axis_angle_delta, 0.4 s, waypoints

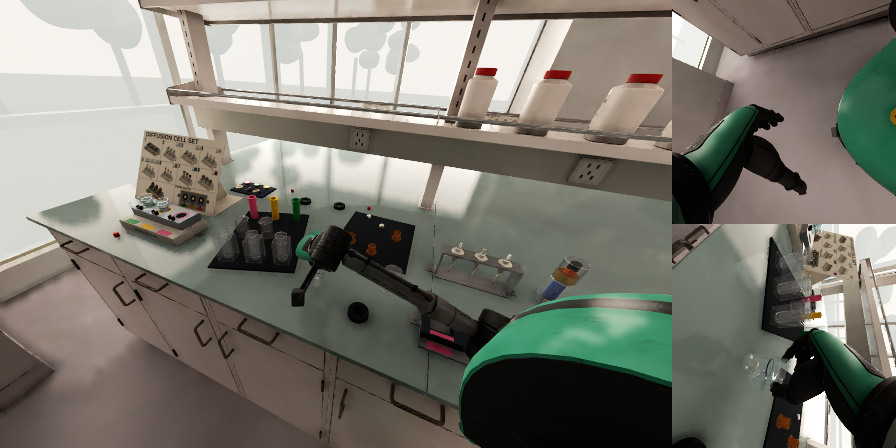R 510 -267 929, 21 -53 -82, 93 37 0, 21, tips 15 21 124, 14 70 125, 7 44 64, -10 41 57, -21 41 52. L 131 312 419, -13 16 -98, -99 7 14, 96, tips 15 12 123, 21 -106 124, 4 -106 125, -13 -107 122, -28 -104 102. Base. Head -32 28. Camera 121 -48 1344, 70 -47 -54, -53 -85 5

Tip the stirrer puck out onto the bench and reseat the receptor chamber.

right position: 0.0 -0.1 0.0; rotation: 0.93 0.36 0.00 15.2; gripper: 0.7; thumb: 0.1 2.2 -0.6; index: 0.3 -2.1 -0.6; middle: 0.0 0.1 -0.2; ring: -0.1 0.2 -0.1; little: 0.0 0.0 0.0
base: 0.0 0.0 0.0
